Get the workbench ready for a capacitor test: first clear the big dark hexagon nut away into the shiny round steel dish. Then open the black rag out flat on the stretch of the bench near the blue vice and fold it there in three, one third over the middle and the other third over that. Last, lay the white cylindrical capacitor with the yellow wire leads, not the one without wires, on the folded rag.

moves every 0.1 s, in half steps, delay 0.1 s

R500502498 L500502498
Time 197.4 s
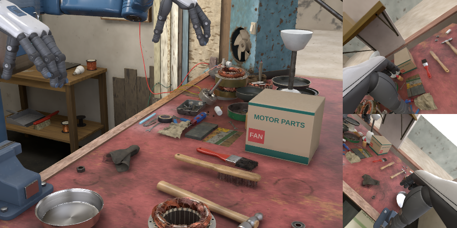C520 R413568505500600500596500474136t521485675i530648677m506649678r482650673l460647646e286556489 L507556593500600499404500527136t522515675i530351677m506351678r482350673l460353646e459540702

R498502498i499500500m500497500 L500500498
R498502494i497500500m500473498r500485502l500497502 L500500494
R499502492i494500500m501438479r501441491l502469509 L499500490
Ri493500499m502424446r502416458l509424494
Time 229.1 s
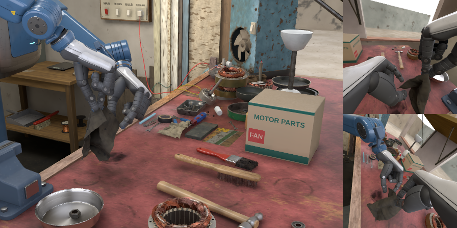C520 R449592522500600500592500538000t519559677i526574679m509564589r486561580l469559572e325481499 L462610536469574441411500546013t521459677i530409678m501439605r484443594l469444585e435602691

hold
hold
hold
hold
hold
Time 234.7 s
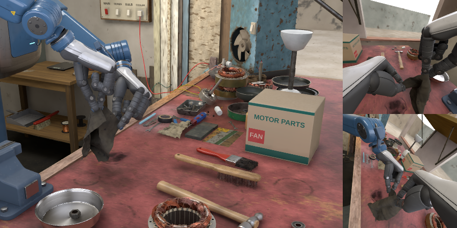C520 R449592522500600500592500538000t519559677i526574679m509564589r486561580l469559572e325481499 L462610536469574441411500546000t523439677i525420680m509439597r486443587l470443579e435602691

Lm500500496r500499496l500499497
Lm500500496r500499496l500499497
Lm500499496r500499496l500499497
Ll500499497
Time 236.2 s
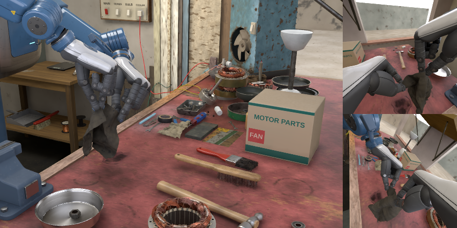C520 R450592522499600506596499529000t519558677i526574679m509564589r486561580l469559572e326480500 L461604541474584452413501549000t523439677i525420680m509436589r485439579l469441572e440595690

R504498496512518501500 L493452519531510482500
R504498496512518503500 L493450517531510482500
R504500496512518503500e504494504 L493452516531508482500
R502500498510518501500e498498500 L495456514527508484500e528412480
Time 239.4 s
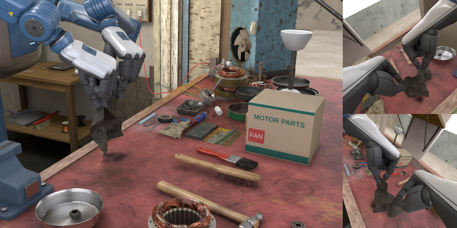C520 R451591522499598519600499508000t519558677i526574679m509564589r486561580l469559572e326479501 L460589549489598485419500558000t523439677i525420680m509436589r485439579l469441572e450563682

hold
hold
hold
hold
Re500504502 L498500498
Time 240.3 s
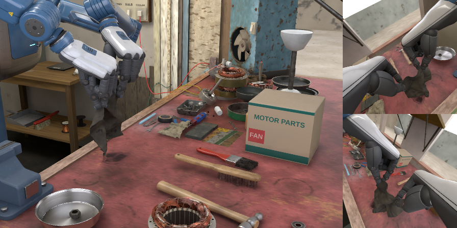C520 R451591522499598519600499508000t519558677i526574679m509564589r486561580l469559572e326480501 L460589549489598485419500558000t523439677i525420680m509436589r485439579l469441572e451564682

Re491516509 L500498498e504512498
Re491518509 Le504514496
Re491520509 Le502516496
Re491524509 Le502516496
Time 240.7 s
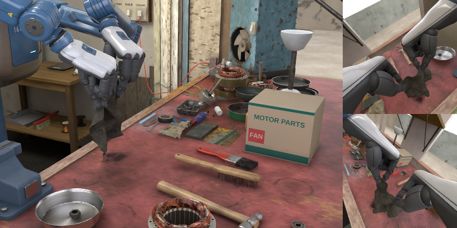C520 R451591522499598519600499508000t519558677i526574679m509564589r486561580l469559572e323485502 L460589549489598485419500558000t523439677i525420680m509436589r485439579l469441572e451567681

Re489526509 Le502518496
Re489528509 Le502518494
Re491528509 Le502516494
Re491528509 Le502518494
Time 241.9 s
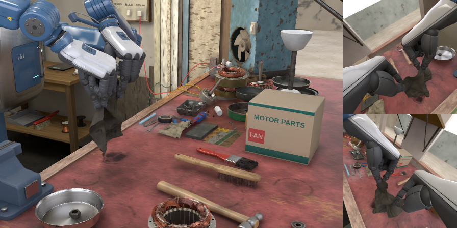C520 R451591522500598519600499508000t519558677i526574679m509564589r486561580l469559572e316503507 L460589549489598485419500558000t523439677i525420680m509436589r485439579l469441572e451578677

Re500516506 Le500510498
Re500512506 Le500508500
L498504498
Re502506504 Le500506500
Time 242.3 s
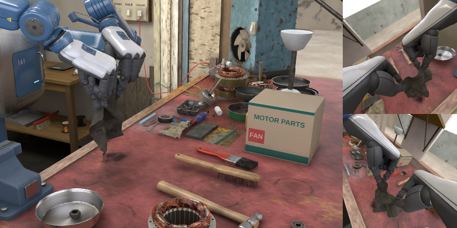C520 R451591522499598519600499508000t519558677i526574679m509564589r486561580l469559572e315507508 L460589549489598485419500558000t523439677i525420680m509436589r485439579l469441572e451580675

hold
hold
hold
L500502498
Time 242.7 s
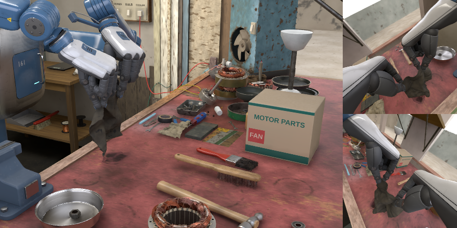C520 R451591522499598519600499508000t519558677i526574679m509564589r486561580l469559572e315508508 L460589549489598485419500558000t523439677i525420680m509436589r485439579l469441572e451580675

hold
hold
R487508511500502502500e488502499 L491508511500502500500e510492523
R474514524500504502500e476504496 L480516525502504500500e519486542
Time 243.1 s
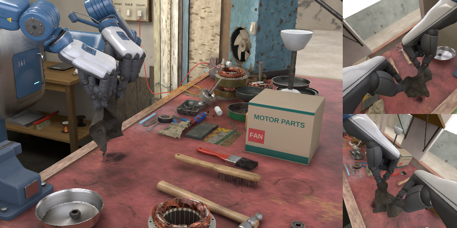C520 R451591522499598519600499508000t519558677i526574679m509564589r486561580l469559572e315508508 L460589549489598485419500558000t523439677i525420680m509436589r485439579l469441572e451580675

R461520537500506500500e467490508 L473524538502506498500e520500552
R457520543500508500500e479486512 L468526546500508500500e520520552
R454522547500508502500e470462530 L466530550500508500500
R461522543500506502500e478464530 L470530546502508502500
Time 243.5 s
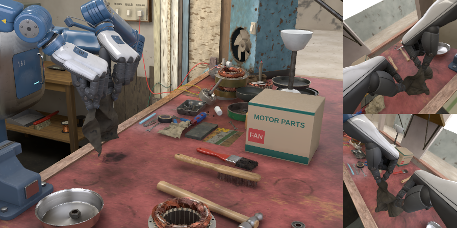C520 R443595531499598519600500503000t519558677i526574679m509564589r486561580l469559572e309508508 L454594558490598486421501562000t523439677i525420680m509436589r485439579l469441572e455581684

R490524527500506506500e511486511 L489532535504508506500
R528526504503504512500e552502496 L514532521505506510500
R559524484505502514500 L546530497507504513500
R574524474507500515500e592530483 L566526481507502515500
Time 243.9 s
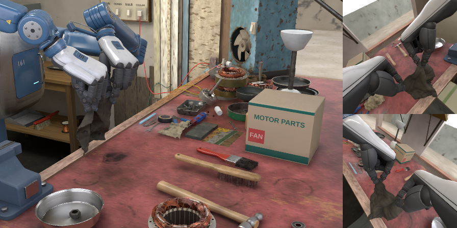C520 R443599535495598519600505499000t519558677i526574679m509564589r486561580l469559572e310504511 L453600565486598488424497565000t523439677i525420680m509436589r485439579l469441572e457587692

R575526470507500515500e592544477 L572522471505500514500
R571532469507500515500e592542483 L570526471505498514500
R566538473505500512500e587546487 L566532473505500512500
R562544475505500510500e583550488 L564538475505500512500
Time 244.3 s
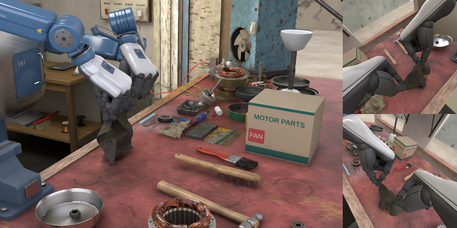C520 R458605530483596523599517500000t519559677i526574679m509564589r486561580l469559572e330512508 L467605560475596493426485565000t523439677i525420680m509436589r485439579l469441572e455587687

R558552474505502510500e579558488 L560546474503498512500e492500475
R554556476505502510500e577554494 L556550476503498512500e493482481
R544556479503502510500 L550552480503498510500e497470490
R535554483503500508500 L543548483503498508500e497464488
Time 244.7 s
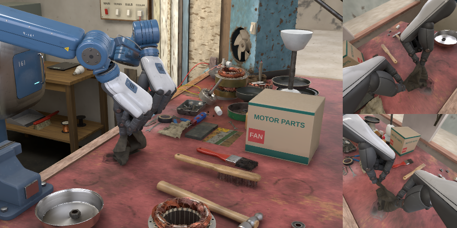C520 R470615526474593527596527501000t519559677i526574679m509564589r486561580l469559572e347524505 L479614556464593497428475565000t523439677i525420679m509436589r485439579l469441572e453586681

R529552486502500504500 L535548485502498506500e495478486
R525556488502500504500 L531548484502498506500
R523554488502502504500 L527550486502500506500
R521558488504502506500 L525556490502500506500
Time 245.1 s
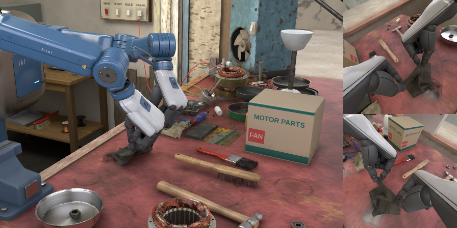C520 R476626523469591529595532501000t519559677i526574679m509564589r486561580l469559572e360530507 L487624553458591499430468564000t523439677i525421679m509436589r485439579l469441572e451581675

R519548491502500504500 L521548490502498504500
R515536493502500504500 L517534491502498502500e497462490
R504520496 L508518495
hold
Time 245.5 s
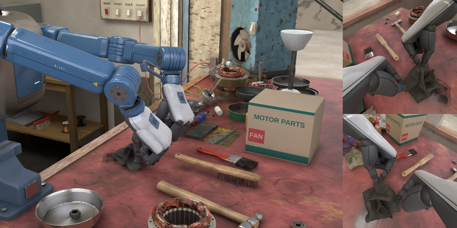C520 R480636522465588531593536502000t519559677i526574679m509564589r486561580l469559572e368537508 L491634551454589500431464563000t523439677i525421679m509436589r485439579l469441572e448581669

R498498500498500498500
hold
hold
hold
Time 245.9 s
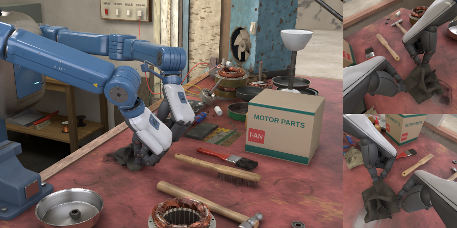C520 R480636522466589530593536501000t518559677i526574679m509564589r486561580l469559572e368538508 L491634551455589500431465563000t523439677i525421679m509436589r485439579l469441572e448578669

hold
L498498500
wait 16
Rt506526490i503472488m500500501
R498500498t505517494i502482493m500499505r500499502l501499502
Rt504501498i500499498m500499508r500498505l501498508
Rt503491500i497510500m500498513r500497511
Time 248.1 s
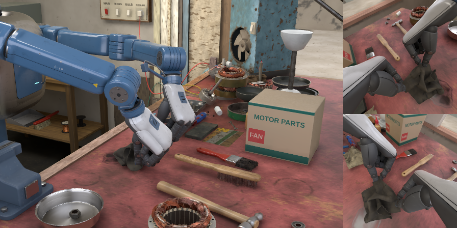C520 R480636522466589530593536501000t518559677i525574679m509564590r486561580l469559573e368538508 L491633551455589500431465563000t523439677i525421679m509436589r485439579l469441572e448578669

Rt503490500i496511499m500500509r500498507l500498505
Rt503490500i496510499m500500508l500500502
Rt501496500i499504500m500500503r500500503l500500502
Ri500501500m500499502l501500502
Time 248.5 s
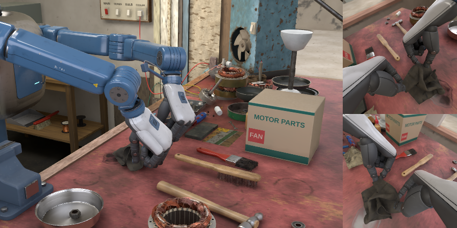C520 R480636522466589530593536501003t521549677i522584678m509563603r486558589l469556580e368538508 L491633551455589500431465563000t523439677i525421679m509436589r485439579l469441572e448578669

R498500498t500501500i500499500m500499501r500500503l501500502
Ri500499500r500499502l501500502
R500500498r500499502l500499502
hold
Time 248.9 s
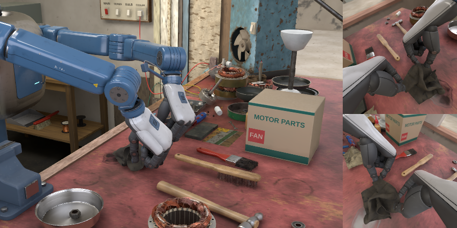C520 R480636522466589530593536501004t522548676i522585678m509562606r486557593l470556583e368538508 L491633551455589500431465563000t523439677i525421679m509436589r485439579l469441572e448578669

R498496498500500498500
R498482496498496494500l501500500
R494464494495490488500 L496498498
R484456497491486483500
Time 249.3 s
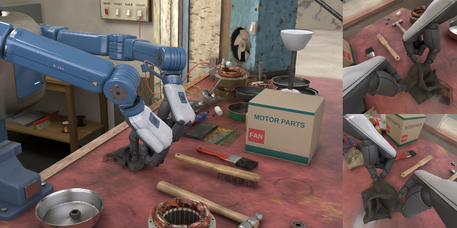C520 R480634521468590529594533503004t522548676i522584678m509562606r486557594l470555584e367538508 L491633551455589500431465563000t523439677i525421679m509436589r485439579l469441572e448578669

R466460499490482479500
R445480506488480477500
R429496511490480477500e402484467
R421506514490482477500
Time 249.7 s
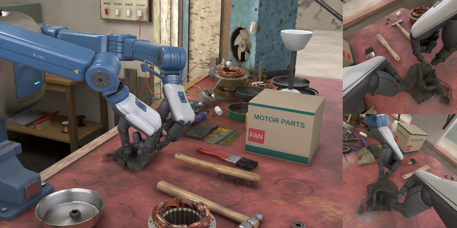C520 R473628521479596517597519514003t522548676i522584678m509562606r486557594l470556584e354533503 L491633551455589500431465563000t523439677i525421679m509436589r485439579l469441572e448578669

R425510514492482479500
R445520514493486485500
R467528510497492492500
R486536505500496498500
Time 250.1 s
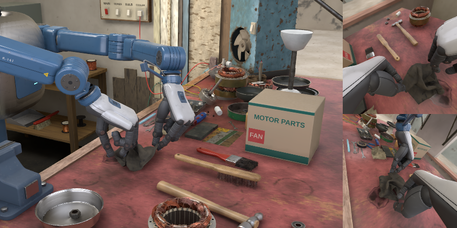C520 R460631524492599509597506524003t522548676i522584678m509562606r486557594l470556584e335533497 L491633551455589500431465563000t523439677i525421679m509436589r485439579l469441572e448578669

R496538502
R498536500
R500530502
R500516500 L498500498
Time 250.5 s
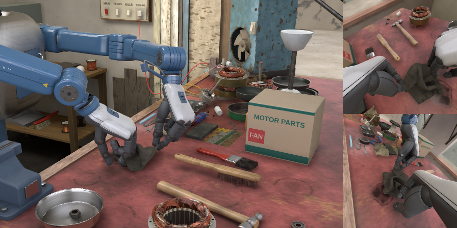C520 R459638525492599509597506525003t522548676i522584678m509562606r486557594l470556584e335536495 L491633551455589500431465563000t523439677i525421679m509436589r485439579l469441572e448578669

hold
hold
R481508493500506500500
R467508485500512500500i500502501
R455508483500516502500
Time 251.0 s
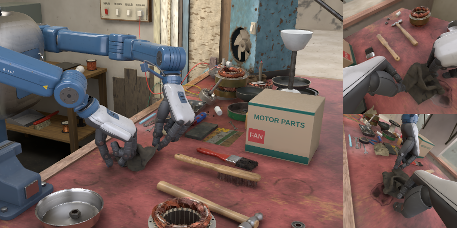C520 R459638525493599509597505523003t522548676i522583678m509562606r486557594l470556584e334536495 L491633551455589500431465563000t523439677i525421679m509436589r485439579l469441572e448578669

R453508480500516502500
R451510484500518502500i499501500e465468507
R451510490500518502500e469458514
R450510496500518504500e477452518
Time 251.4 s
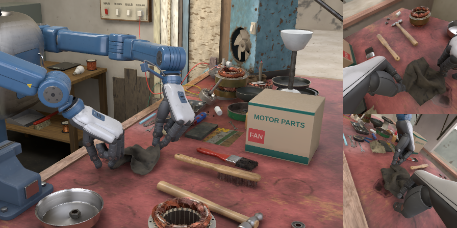C520 R451638522495599510599504512004t522548676i523585678m509562606r486557594l470556584e325533495 L491633551455589500431465563000t523439677i525421679m509436589r485439579l469441572e448578669

R452510500500520504500e482446525
R453510507500520504500e495434536
R455510511500520504500e505424544
R457510511500518506500i500499500e512424547
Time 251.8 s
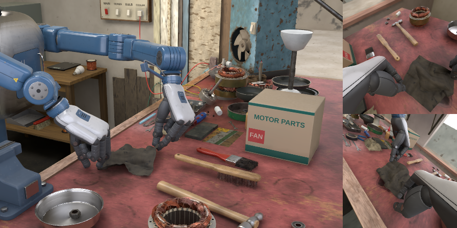C520 R442638522497599511600503498004t522548676i522585678m509562606r486557594l470556584e319522499 L491633551455589500431465563000t523439677i525421679m509436589r485439579l469441572e448579669

R463510509500514506500e507444535
R476510504500508504500e505472518
R488510499500504504500e504490506
hold
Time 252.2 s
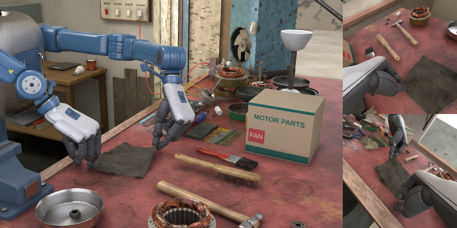C520 R435638524498599512599504487003t522548676i522584678m509562606r486557594l470556584e319511506 L491633551455589500431465563000t523439677i525421679m509436589r485439579l469441572e448578669

hold
hold
Ri500500501
hold
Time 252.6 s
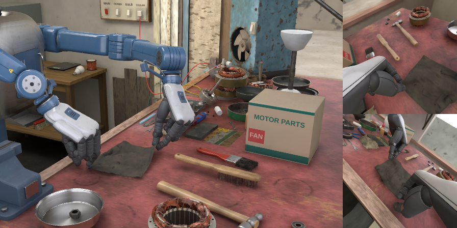C520 R435638524497599511599504487003t522548676i522584678m509562606r486557594l470556584e319512506 L491633551455589500431465563000t523439677i525421679m509436589r485439579l469441572e448578669

hold
R504510498 L510502497
R514510499 L520504496
R520510498 L524506496
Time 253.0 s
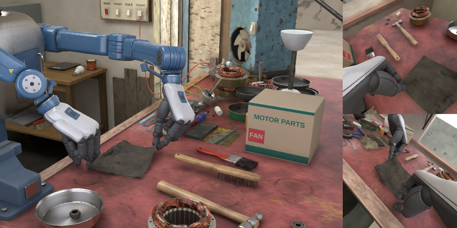C520 R436638524497599511599505487003t522548676i522583679m509562606r486557594l470556584e320512506 L492633551455589500431465563000t523439677i525421679m509436589r485439579l469441572e448578669

R522508498 L524506496
R522508496i499506501 L526506496
R520508498i499507501 L523504494
R512506497i498509501
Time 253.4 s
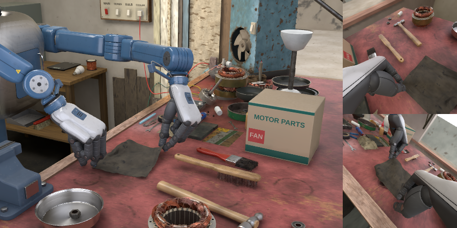C520 R440638524496599511599505487001t522548676i523579677m509562606r486557594l470556584e324513506 L497634551455589500431465563000t523439677i525421679m509436589r485439579l469441572e444578663

Ri498510502 L502502496
Ri498509502
Ri498508502
L500500498
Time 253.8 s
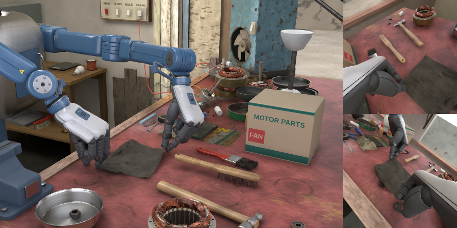C520 R442638525496599512599505487003t522548676i522583677m509562606r486557594l470556584e325513506 L499634551455589500431465563000t523439677i525421679m509436589r485439579l469441572e443578661

hold
Ri498507502
L500502498
Lt501473489i503527488
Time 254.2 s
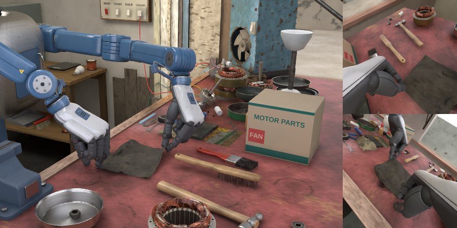C520 R442638525496599512599505487003t522548676i522584678m509562606r486557594l470556584e325513506 L499634551455589500431465563000t523439677i525421679m509436589r485439579l469441572e443578661

L502502498t500485494i501518493m500501505r500502503l501502503
Lt496502498i496504497m500503511r500502505l501502505
L502502498t494511499i491495499m500501510r500503512l501503511
L502502498t499512499i496494499m500500509r500502510
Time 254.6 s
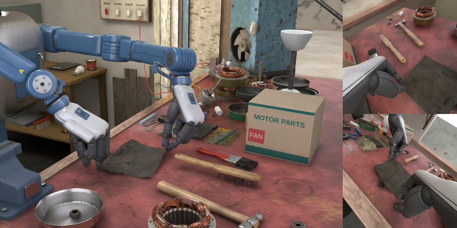C520 R442638525496599512599505487003t522548676i522585678m509562606r486557594l470556584e325513506 L499634551455589500431465563000t522442677i525421678m509438597r486441584l469443576e443578661

L504502498t500511500i497493500m499500507
L506500500t500504500i499497500r500500503l501500502
L517496507r500500502l501500501
L525486516500502500500t500498500
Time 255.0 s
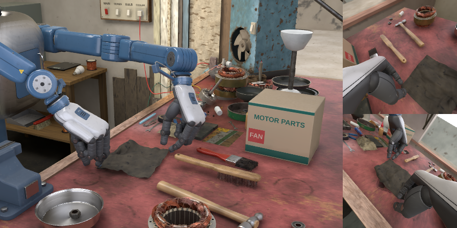C520 R442638525496599512599505487004t522548676i522585678m509562606r486557594l470556584e325513506 L500634551455589500431465563005t521453676i522415678m509438605r486443593l470444584e442578660

Ri499506501 L517470519498508498500
L497458516496514494500
L469460508493518491500e547486574
L444472500491522491500e546482584
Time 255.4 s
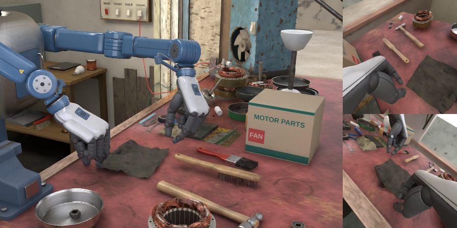C520 R442638525496599512599505487004t522548676i522585678m509562606r486557594l470556584e325513506 L502627555458591501434469568003t521451676i522415678m508438606r486443594l470444584e445575664

L418490496491526491500e540496585
L400502490491528491500e530510575
Re510492507 L393508488491528491500e526514560
Ri499505501 L395506488490528493500e519514546
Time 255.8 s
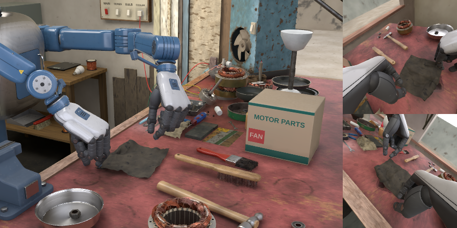C520 R442638524497599512599505487003t522548676i522584678m509562606r486557594l470556584e324514505 L485625555466594502446479582003t521451676i522415678m508438606r486443594l470444584e453574680

Re514486505 L397504486488528493500e515514537
L401512486488526493500e512520531
L415520488492522493500e508524521
Ri499504501 L437522489494518496500e505518512
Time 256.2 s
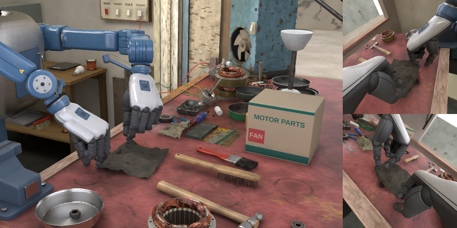C520 R442638524496599512599505487004t522548676i522586678m509562606r486557594l470556584e325513506 L464627553474596500461489592003t521451676i522415678m508438606r486443594l470444584e456576688

Ri499503501 L461534491
L479538492498504502500
L488540493
Ri499502501 L492536495
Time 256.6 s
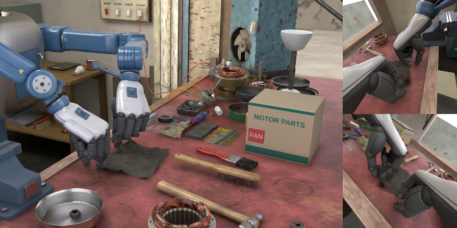C520 R442638524497599512599505487004t522548676i522586678m509562606r486557594l470556584e325513506 L457633551476597500467492594003t521451676i522415678m508438606r486443594l470444584e456580689

L496522496
hold
hold
Ri499502500
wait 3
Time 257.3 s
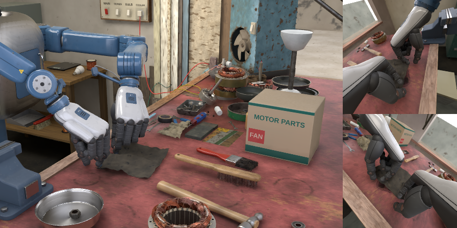C520 R442638524497599512599505487004t522548676i522585678m509562606r486557594l470556584e325513506 L456637551475597500467492594003t521451676i523416678m508438606r486443594l470444584e456583689

L500504498
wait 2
Ri500501500
L500506498
R498510498 L500508498
Li499500501
Li499499501
hold
Ri499500500 L500508498
L500508500
R496510496 L505506510
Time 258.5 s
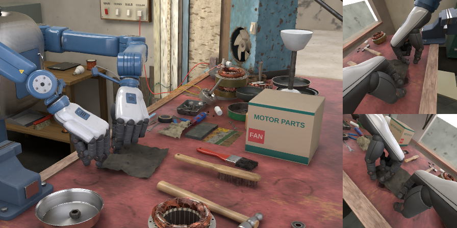C520 R442638524497599511599505487004t522548676i522585678m509562606r486557594l470556584e325513506 L456637551475597499467492594002t521451676i522417678m508438606r486443594l470444584e456583689

L510504525i499497500
L514504533
R498510498 L514504533i499498500e509498537
Re510492505 L514504533e509494535
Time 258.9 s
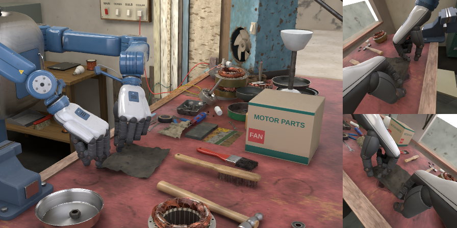C520 R442638524497599512599505487003t522548676i522584678m509562606r486557594l470556584e325513506 L458637556475597499467492594003t521451676i522415678m508438606r486443594l470444584e457584693

L516504533
Ri499501501 L514504531i500501500
L518504533
L514504533
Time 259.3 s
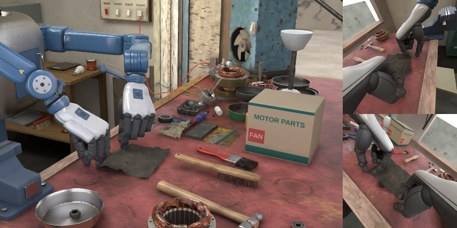C520 R442638524497599512599505487003t522548676i522584678m509562606r486557594l470556584e325513506 L461636563475597499467493594003t521451676i522414678m508438606r486443594l470444584e459583700

L511504535
L508504533i500502499
Ri499502500 L506504531
R496510496i499503500 L504506520i500505499
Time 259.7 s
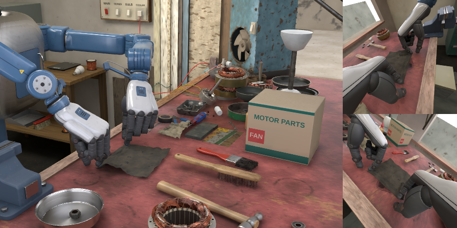C520 R442638525497599512599505487003t522548676i522583678m509562606r486557594l470556584e325513506 L463636570475597499467493594004t521451676i522414678m508438606r486443594l470444584e460584707

Li500501500
Ri499503501
hold
hold
